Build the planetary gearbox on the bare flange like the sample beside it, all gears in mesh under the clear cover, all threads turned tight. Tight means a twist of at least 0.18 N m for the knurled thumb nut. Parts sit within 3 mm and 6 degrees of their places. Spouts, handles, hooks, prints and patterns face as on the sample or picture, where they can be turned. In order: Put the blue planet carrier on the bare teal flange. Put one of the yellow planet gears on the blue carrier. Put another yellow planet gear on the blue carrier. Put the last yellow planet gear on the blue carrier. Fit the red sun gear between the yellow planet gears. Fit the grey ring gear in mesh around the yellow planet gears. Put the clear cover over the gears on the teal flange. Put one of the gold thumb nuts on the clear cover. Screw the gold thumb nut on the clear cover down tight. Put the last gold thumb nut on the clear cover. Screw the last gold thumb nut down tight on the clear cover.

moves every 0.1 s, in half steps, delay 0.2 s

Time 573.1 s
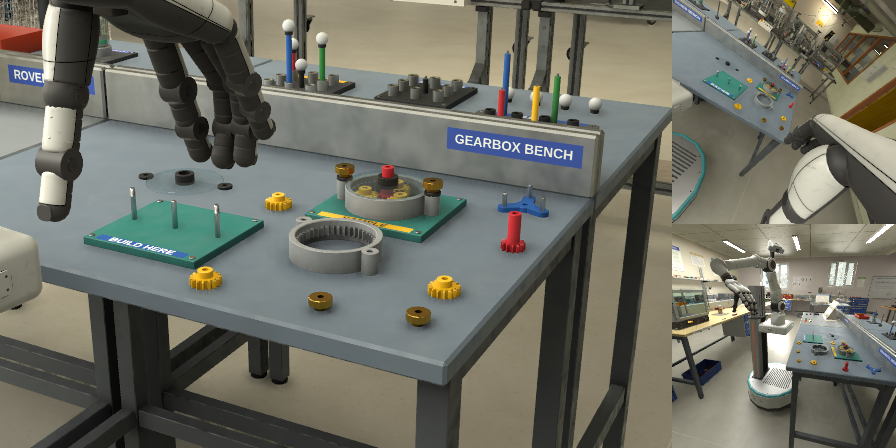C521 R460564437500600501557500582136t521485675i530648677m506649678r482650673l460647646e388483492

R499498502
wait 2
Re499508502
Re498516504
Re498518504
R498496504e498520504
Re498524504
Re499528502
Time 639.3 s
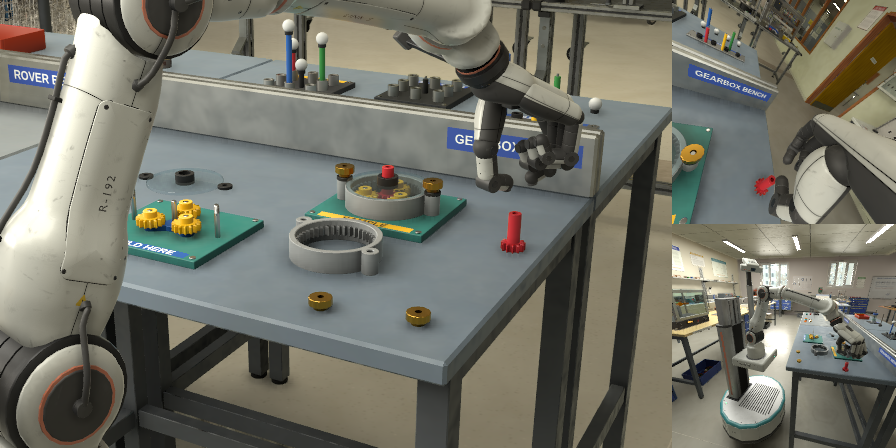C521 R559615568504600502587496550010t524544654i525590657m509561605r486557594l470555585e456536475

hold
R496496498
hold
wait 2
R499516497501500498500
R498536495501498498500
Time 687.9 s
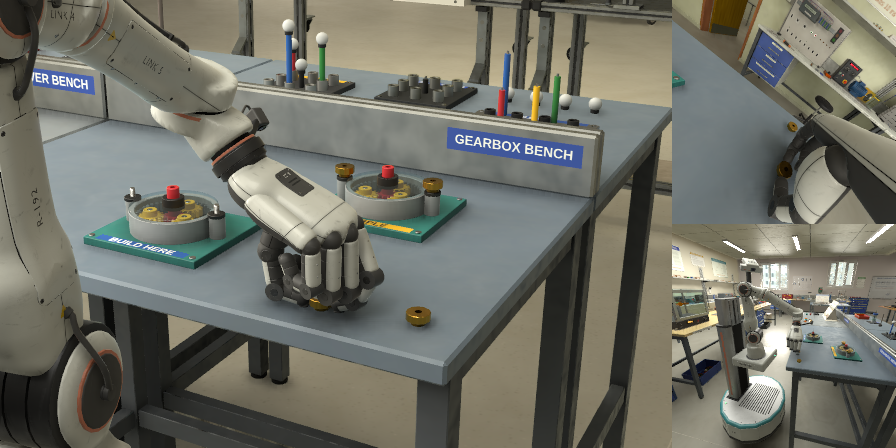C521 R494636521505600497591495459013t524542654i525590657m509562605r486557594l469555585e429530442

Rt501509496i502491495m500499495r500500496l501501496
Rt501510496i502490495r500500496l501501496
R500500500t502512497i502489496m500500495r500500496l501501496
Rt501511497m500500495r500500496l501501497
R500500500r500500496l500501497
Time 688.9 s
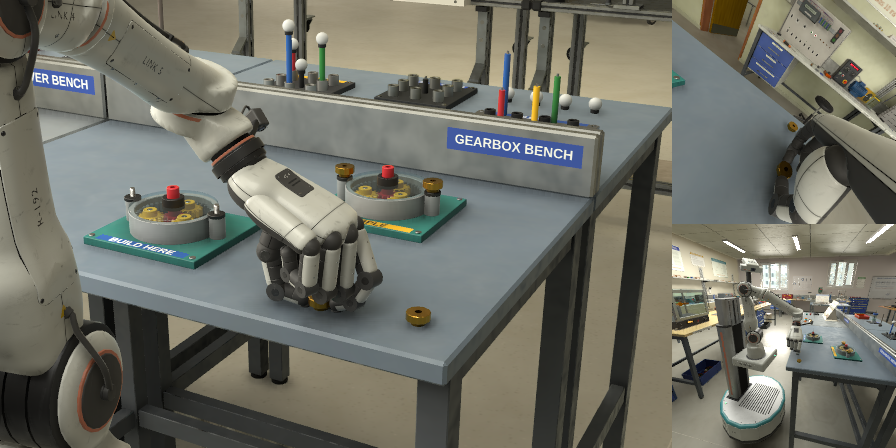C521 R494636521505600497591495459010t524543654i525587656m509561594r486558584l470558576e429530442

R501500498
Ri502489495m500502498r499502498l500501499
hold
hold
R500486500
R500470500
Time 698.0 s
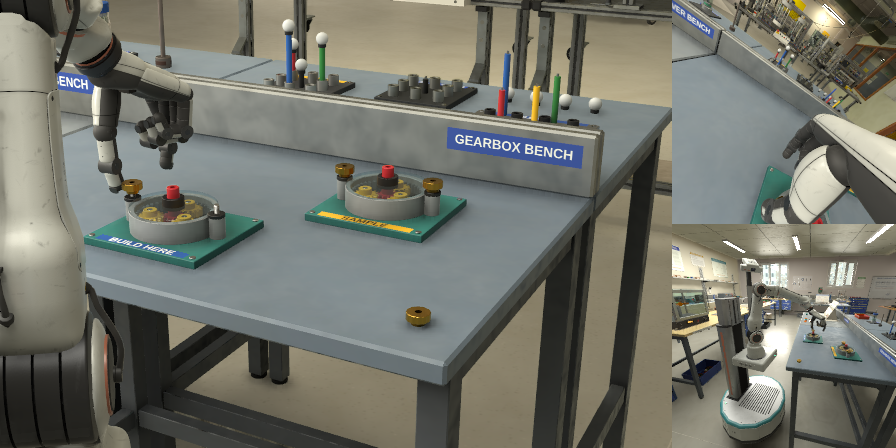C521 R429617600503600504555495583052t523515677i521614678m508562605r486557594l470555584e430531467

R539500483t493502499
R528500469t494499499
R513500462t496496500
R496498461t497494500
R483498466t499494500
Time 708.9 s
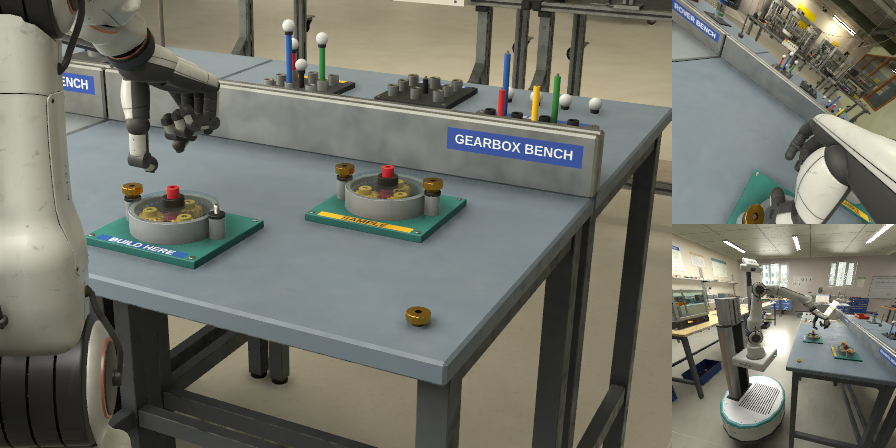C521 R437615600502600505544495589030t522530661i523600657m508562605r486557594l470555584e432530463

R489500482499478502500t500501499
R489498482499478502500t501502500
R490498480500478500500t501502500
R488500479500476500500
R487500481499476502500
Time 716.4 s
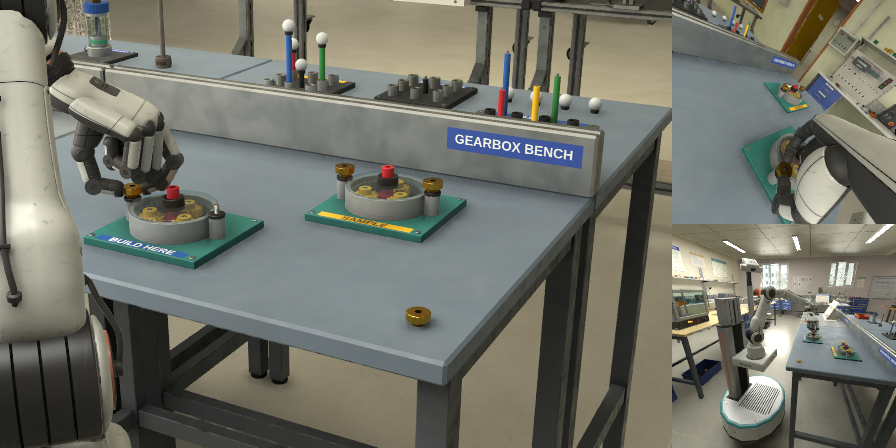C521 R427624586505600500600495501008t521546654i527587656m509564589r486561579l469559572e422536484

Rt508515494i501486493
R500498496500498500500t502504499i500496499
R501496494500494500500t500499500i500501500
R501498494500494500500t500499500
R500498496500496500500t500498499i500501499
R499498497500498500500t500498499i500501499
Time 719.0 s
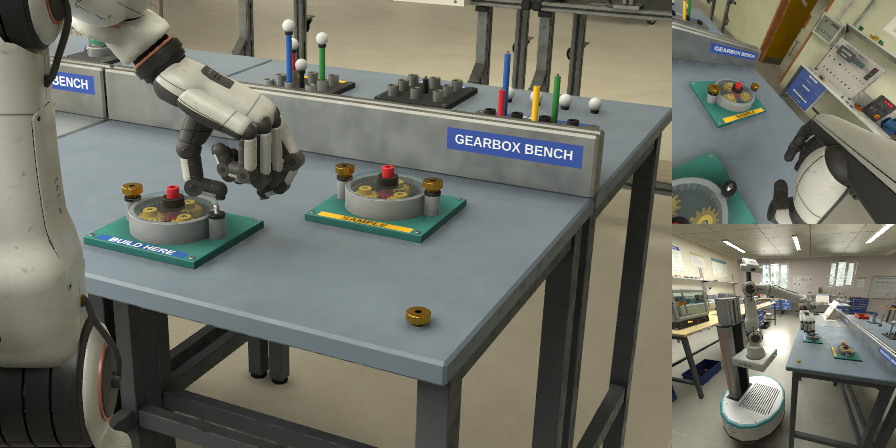C521 R471613552504600500600496491020t523538655i524596656m509562605r486557594l470556584e432530449

R583500435499510497500
R584498433497510497500
R583498435497510497500
R583500435499510497500
R586502434499510497500
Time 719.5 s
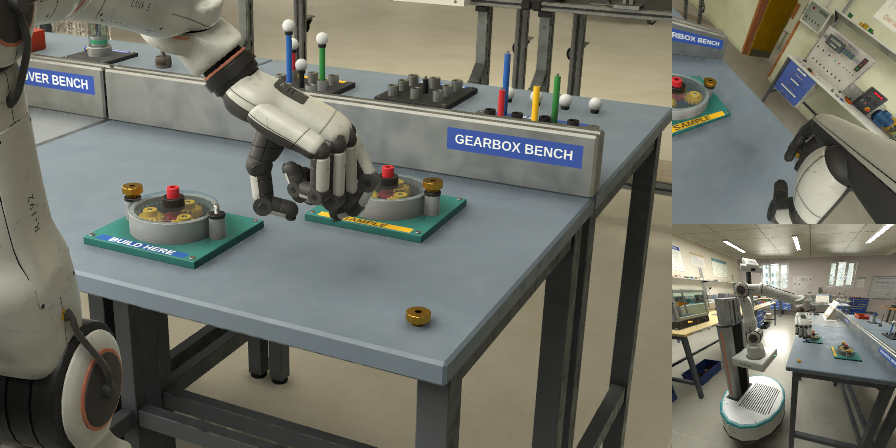C521 R494613533504600499598496482020t523538655i524596656m509562605r486557594l470556584e428531438

R586504434498508495500
R579510439498508495500
R568520448499508497500
R554530459499508497500
R534534474
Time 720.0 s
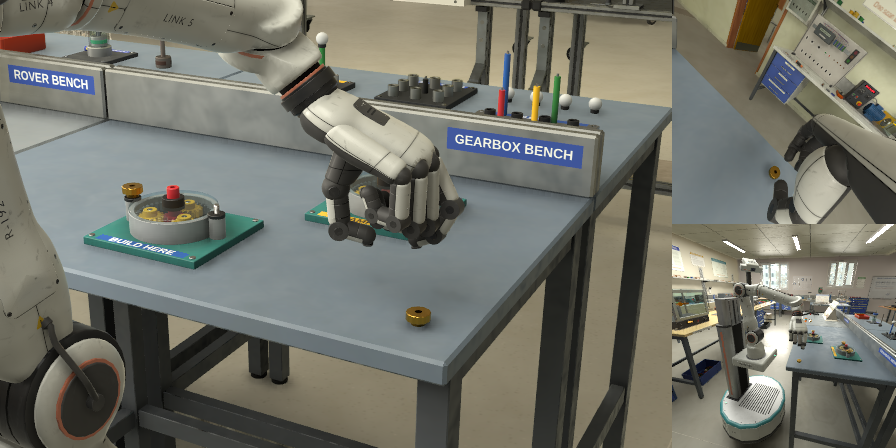C521 R517616515503600499597497474020t523538655i524596656m509562605r486557594l470556584e421532437

R517532488498504495500
R506518496
hold
R500500500500500500500
hold
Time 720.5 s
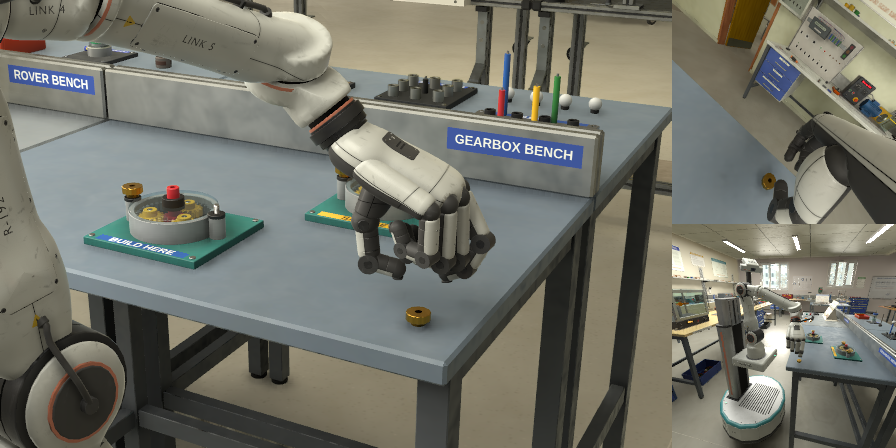C521 R522622511505600498596495471020t523538655i524596656m509562605r486557594l470556584e422531440

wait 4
R499500502
hold
hold
R498502499
R498516499
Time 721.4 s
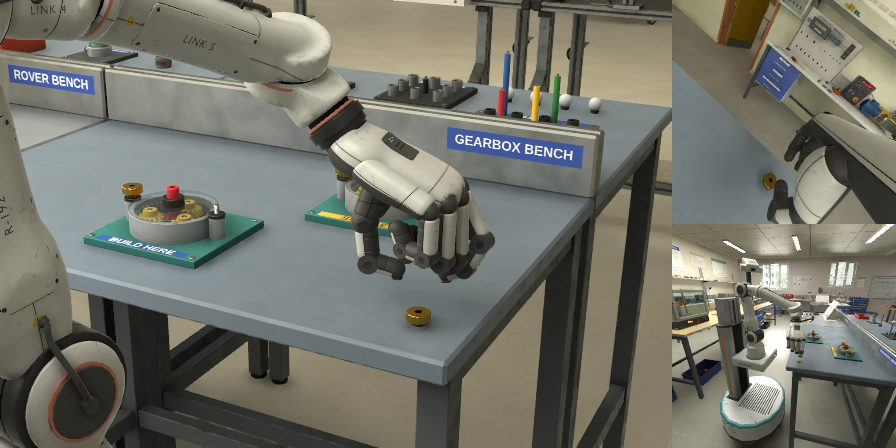C521 R522622511505600498596495471020t523538655i524596656m509562605r486557594l470556584e422531440

R498534499
R500548500
R500550500
R500542500
R500528500
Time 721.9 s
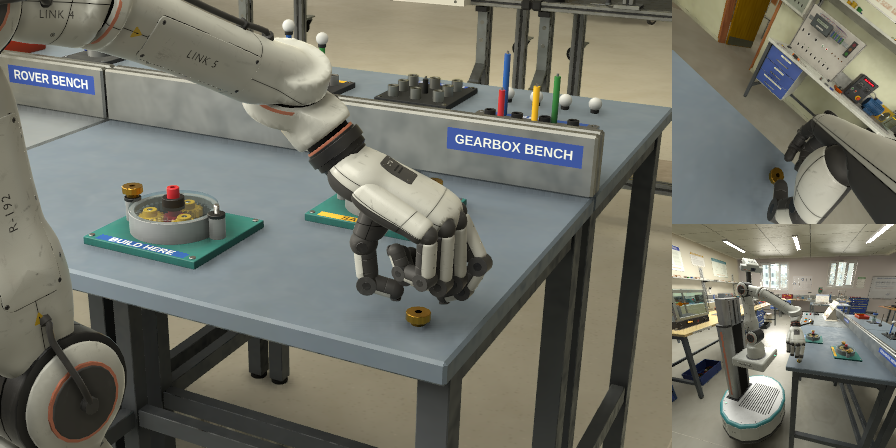C521 R522630511505600498596495471020t523538655i524596656m509562605r486557594l470556584e424531442

R498516499
hold
hold
Rt501499500
Rt501502500i500498500
Rt501504500i500496500
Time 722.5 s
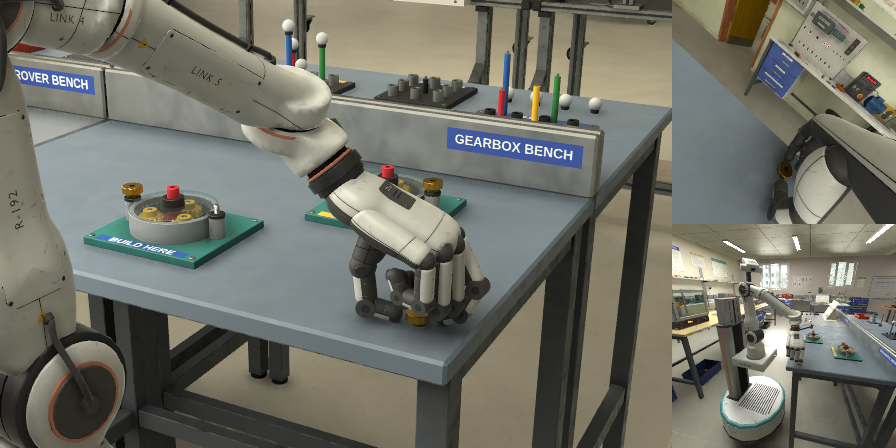C521 R522636511505600498596495471020t523538654i524596656m509562605r486557594l470556584e426530444

Ri500496500
Rt500503500i500496500
Rt500502500i501496500
Rt500502500i501495500
Rt500502500i501495500
Rt500499500i499500500
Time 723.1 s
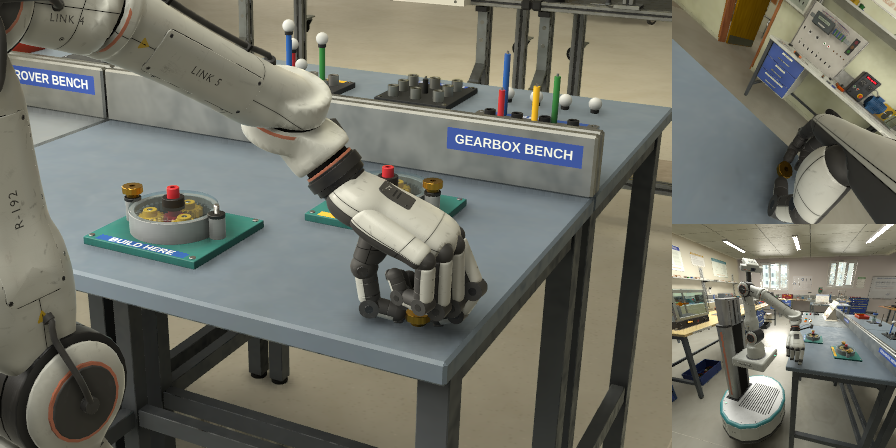C521 R522636511505600498596495471013t524542655i525591656m509562605r486557594l470556584e426530444

R501500498t500502498i500497498m500500499r500500499l500500499
Rt501507497i501493497m500500496r500500496l500500496
Rt501511495i502489495m500499495l501500496
R500502500t501510496i502491496m500500495r500500496l501501496
Rt501512496i502490496m500500495r500500496l501501496
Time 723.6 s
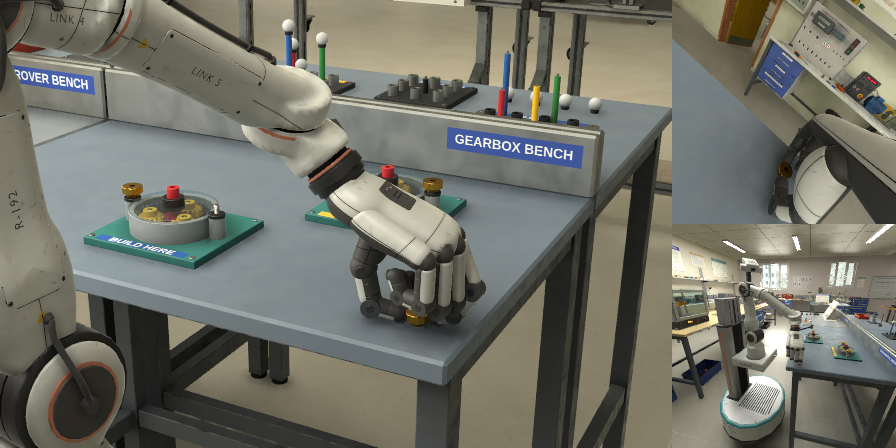C521 R522636511505600498596495471010t525543654i525587656m509562604r486557592l470556583e425530444

Rm500500496r500500496
R500502500t501511497m500500496r499501496l500501497
Rm500500496r499501496l500501497
Rm500500496r500501496l500501497
R501502498m500500496r500501496l500501497
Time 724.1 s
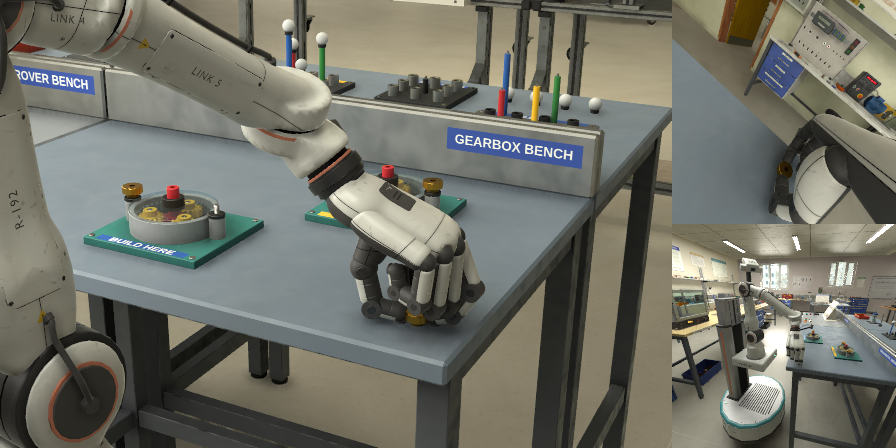C521 R522636511505600498596495471008t524545654i526587656m509561596r486557586l470557577e426530444

hold
Rm500502498r499502498l500501498
hold
hold
R500488500m500501499r500502499
R498470499
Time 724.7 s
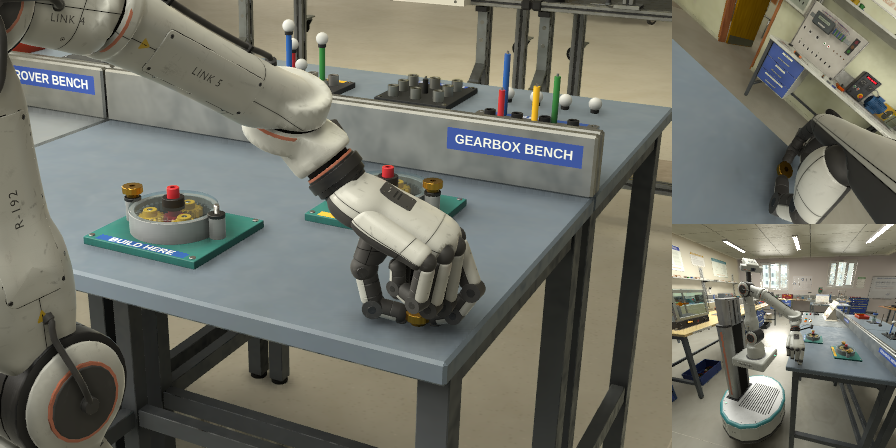C521 R522636511505600498596495471009t524545654i526587656m509563590r486559580l469559572e426530444

R497448501500494500500
R493436506500484500500
R479432517500474500500
R463436533500466500500
R450454545500464500500
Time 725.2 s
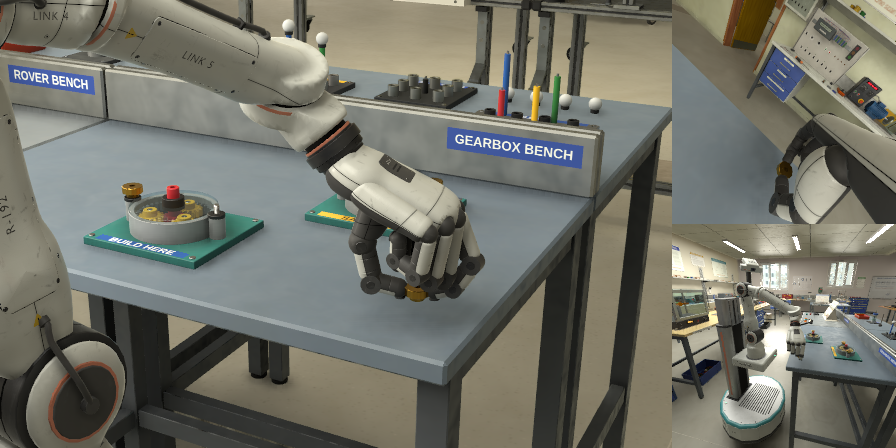C521 R521627512505600499597495476010t524545654i526587656m509564589r486561579l469559572e422531440

R443472553500464500500
R438486557499464502500
R437494559501464503500
R437498561501462503500
R435502560501462503500
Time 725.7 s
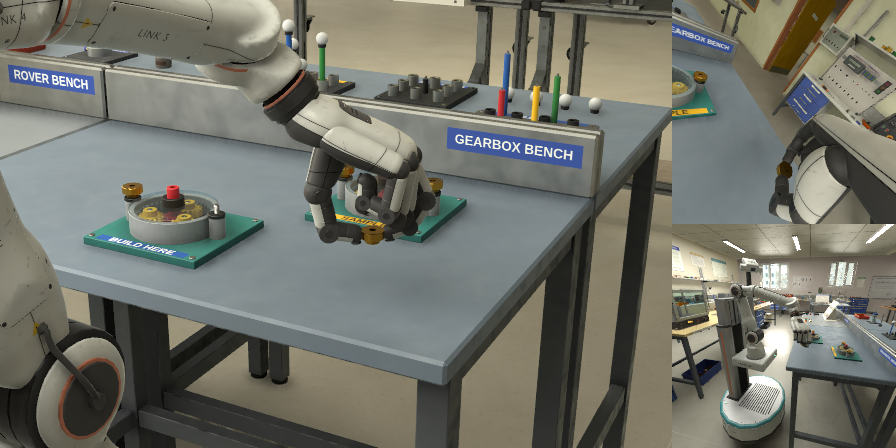C521 R508615525506600499599494509010t524545654i526587656m509564589r486561579l469559572e419534429

R436502558503462503500
R435502560503462503500
R437500559503462503500
R438502557503464503500
R437502559502464501500
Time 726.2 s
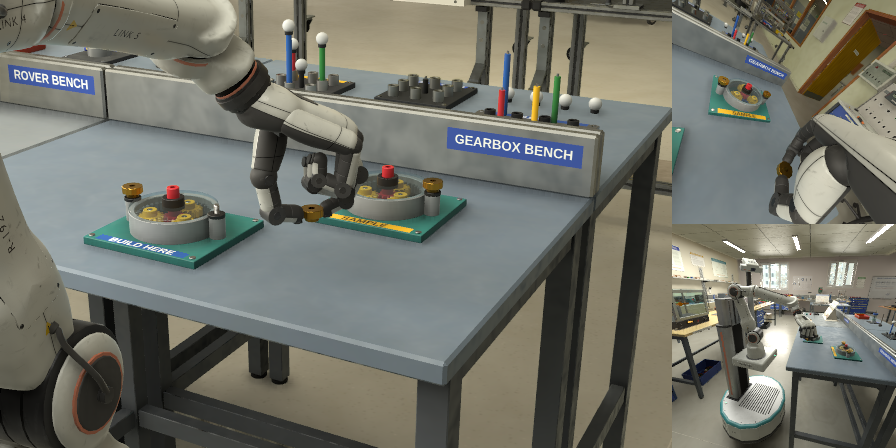C521 R490615541506600501590495544010t524545654i526587656m509564589r486561579l469559572e422534426

R437500561502462501500
R437500559503462503500
R436502558503462503500
R441506556503466503500
R445508552503468503500
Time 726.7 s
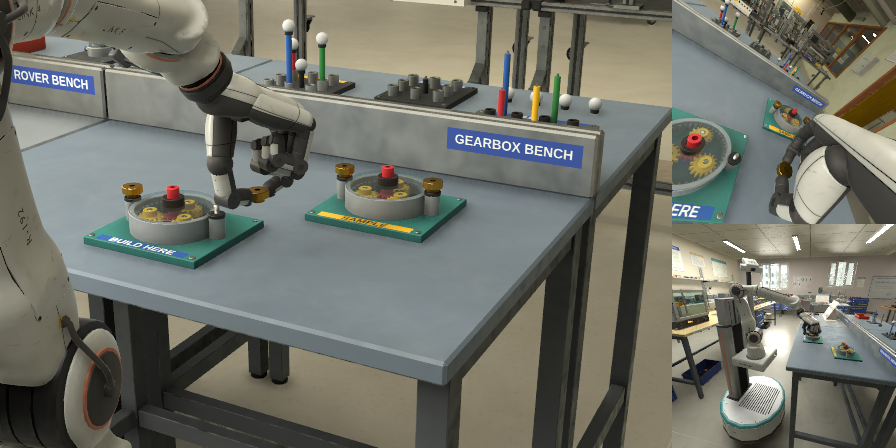C521 R472615558505600502569495572010t524545654i526587656m509564589r486561579l469559572e427533430

R461512537501474503500
R474514523501482503500
R488510512
R497504503504498502500
hold
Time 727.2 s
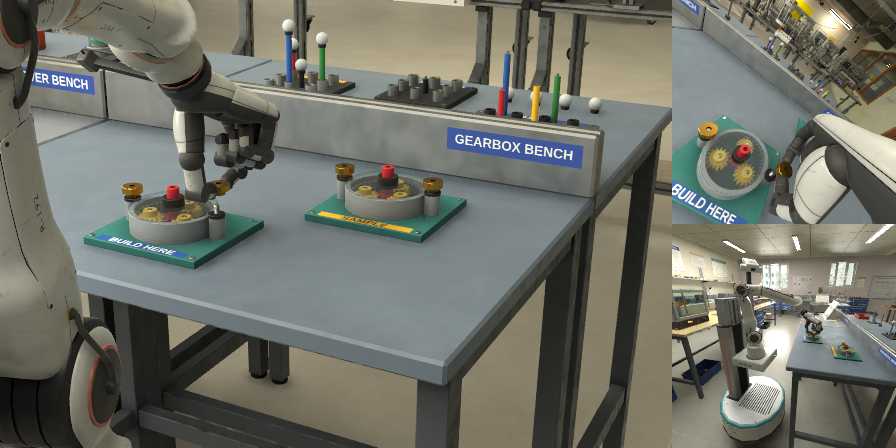C521 R459618570503600503547496588010t524545654i526587656m509564589r486561579l469559572e430531437

hold
hold
R501504498
R500508500
R500508500
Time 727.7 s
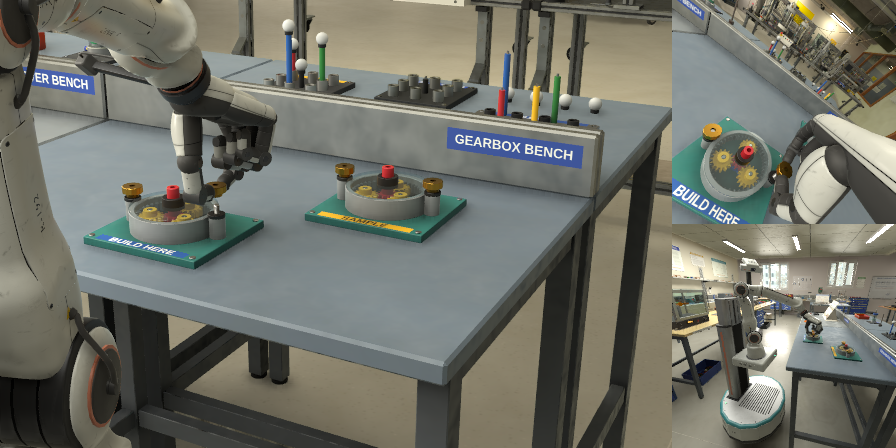C521 R459618570503600504547495588010t524545654i526587656m509564589r486561579l469559572e429531436

R498508499
R499506497
R501508498
R501508498
R501508498t503511496
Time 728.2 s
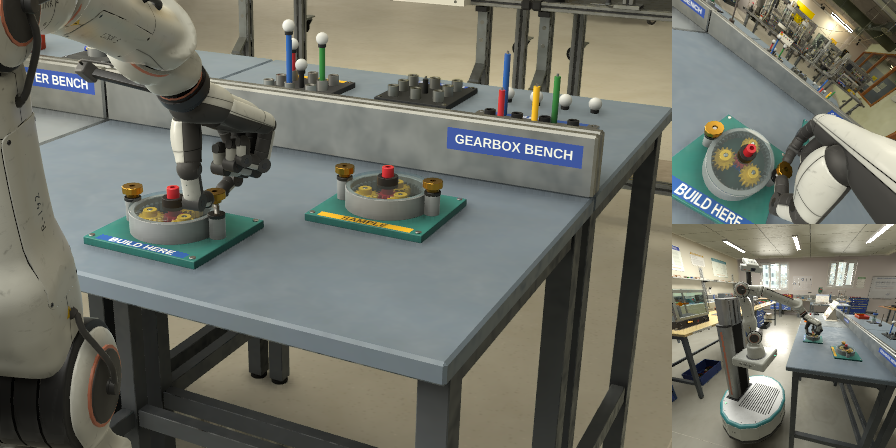C521 R459621570503600504547495588010t524545654i526587656m509564589r486561579l469559572e430531437

R501506498
R501510498
R501496498
hold
hold
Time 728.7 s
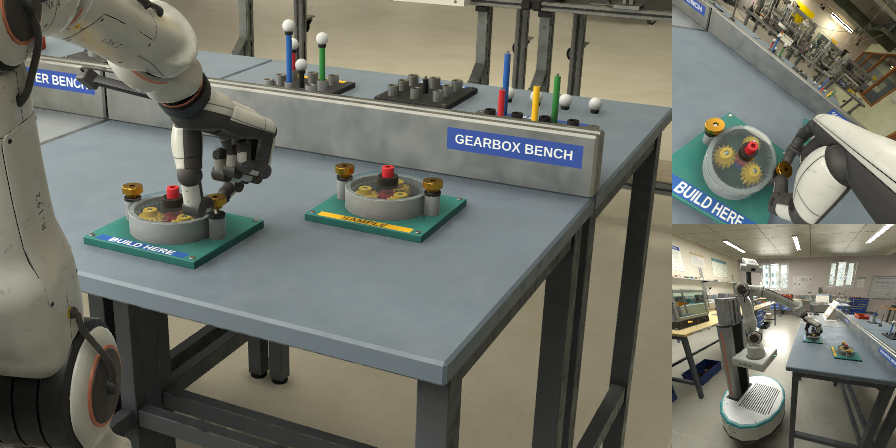C521 R459623570503600504547495588009t526545654i525587656m509564589r486561579l469559572e430531438

hold
hold
hold
R500500500
R500504500
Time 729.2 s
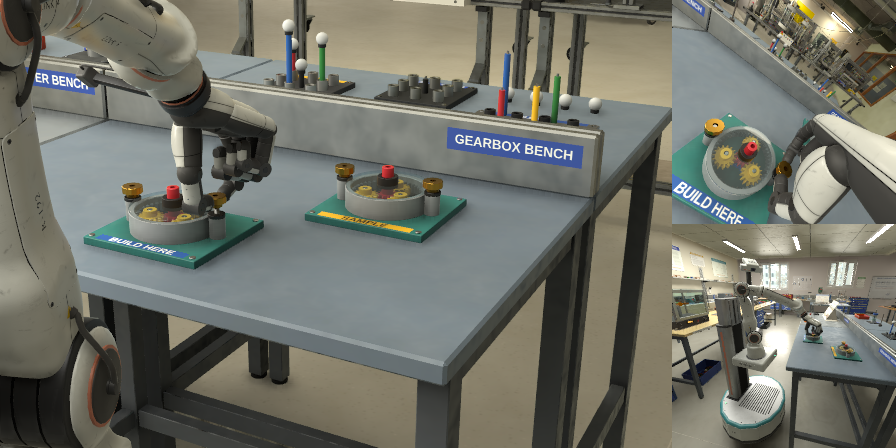C521 R459622570503600504547495588009t526545654i525588657m509564589r486561579l469559572e430531437

R501506498
R501506498
R501506498t500510496i502488494
R501508498
R499508497
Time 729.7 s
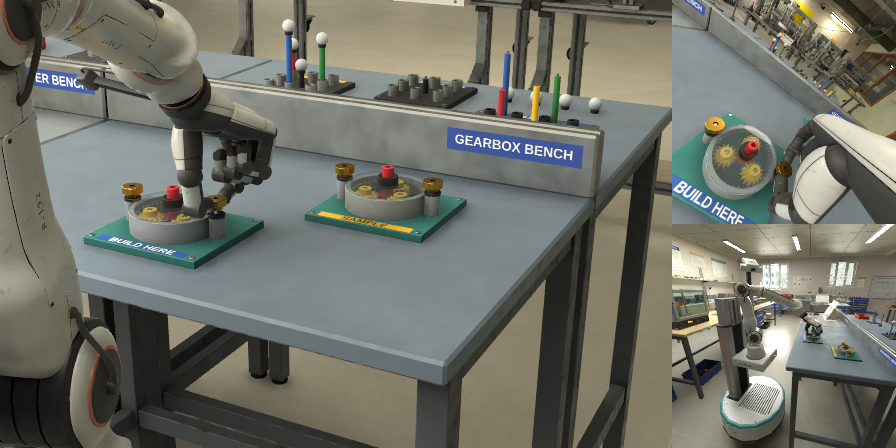C521 R459623570503600504547495588009t526545654i525588657m509564589r486561579l469559572e430531438

R501498498
hold
hold
hold
hold
